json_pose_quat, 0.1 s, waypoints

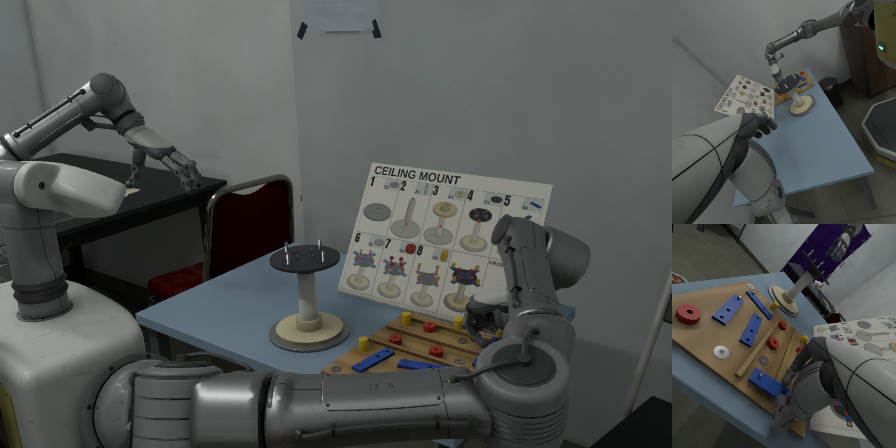R 679 -295 28, 18 5 -98, -8 100 4, 6, tips 17 36 123, 18 67 124, 7 48 71, -11 45 63. L 509 449 234, 0 0 -100, -36 93 0, 104, tips 6 35 118, 25 -136 118, 7 -137 118, -12 -138 114. Base. Camera -252 -830 611, 68 66 -31, 68 -73 -5
{"right": {"position": [0.679, -0.295, 0.028], "rotation": [0.092, -0.036, 0.995, 0.022], "gripper": 0.006, "thumb": [0.017, 0.036, 0.123], "index": [0.018, 0.067, 0.124], "middle": [0.007, 0.048, 0.071], "ring": [-0.011, 0.045, 0.063]}, "left": {"position": [0.509, 0.449, 0.234], "rotation": [0.002, 0.182, -0.983, 0.001], "gripper": 0.104, "thumb": [0.006, 0.035, 0.118], "index": [0.025, -0.136, 0.118], "middle": [0.007, -0.137, 0.118], "ring": [-0.012, -0.138, 0.114]}, "base": [0.000, 0.000, 0.000]}

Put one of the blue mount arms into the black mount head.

{"right": {"position": [0.636, -0.211, 0.126], "rotation": [0.095, -0.035, 0.995, 0.020], "gripper": 0.000, "thumb": [0.017, 0.044, 0.120], "index": [0.020, 0.059, 0.120], "middle": [0.007, 0.049, 0.068], "ring": [-0.012, 0.047, 0.060]}, "left": {"position": [0.509, 0.448, 0.235], "rotation": [0.002, 0.177, -0.984, 0.003], "thumb": [0.006, 0.035, 0.117], "ring": [-0.012, -0.137, 0.115]}}
